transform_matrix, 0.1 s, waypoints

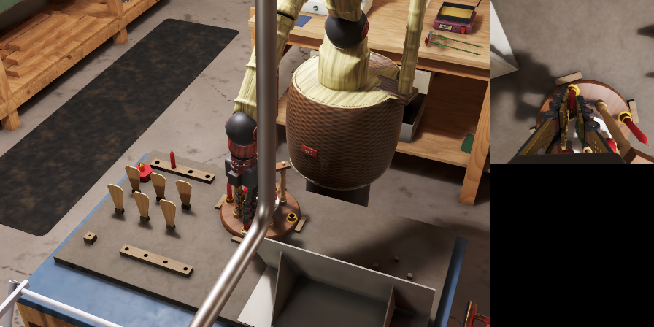R 623 92 109, 0 0 -100, 2 -100 0, 11. Base. Camera 1538 907 1245, -59 -52 -62, -65 76 -3
matrix: 1.000 0.022 -0.003 0.623 0.022 -1.000 -0.002 0.092 -0.003 0.002 -1.000 0.109; gripper: 0.011
base: 0.000 0.000 0.000

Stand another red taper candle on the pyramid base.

matrix: 1.000 0.023 0.001 0.623 0.023 -1.000 0.006 0.092 0.001 -0.006 -1.000 0.104; gripper: 0.000
